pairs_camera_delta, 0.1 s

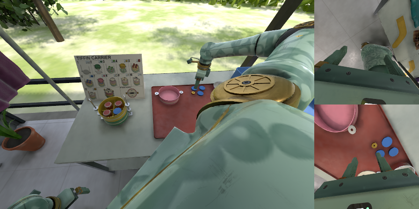R 260 -135 689, 0 62 78, 39 -72 57, 55. L -357 429 447, 0 62 78, 65 -60 47, 110. Base. Head -50 52. Camera 1386, 0 -62 -78

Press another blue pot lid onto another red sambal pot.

R: position x=+42 y=+5 z=+34 rotation rx=-0.1 ry=+0.0 rz=+0.0 | L: position x=+0 y=+0 z=+0 | base forward=+0 left=+0 turn_left=+0.0
